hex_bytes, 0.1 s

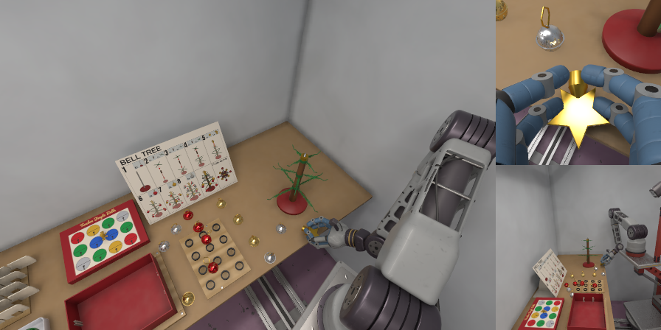R 245 888 394, -69 58 44, 51 -4 86, 10, tips 18 -15 144, 18 11 143, -18 21 146, -18 -22 146. Base. Camera 939, 0 78 63, 100 0 0

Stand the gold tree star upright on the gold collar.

7DA8BD7447D57C16E0ED0800800800800800800800800800800800800800800800
